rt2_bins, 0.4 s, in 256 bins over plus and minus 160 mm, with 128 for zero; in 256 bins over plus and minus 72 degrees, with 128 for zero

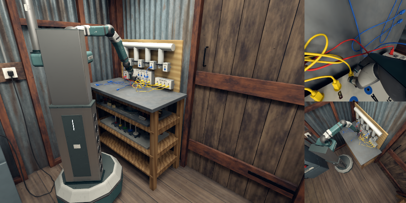R 589 -440 912, 19 -85 -48, 61 49 -63, 0, tips 18 37 124, 18 58 125, 6 45 63. Base. Camera -1179 -460 1325, 93 -7 -35, -7 -100 1

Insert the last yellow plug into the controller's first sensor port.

0 124 135 128 129 129 128 220 127 105 134 125 151 134 128 128 130 128 128 128
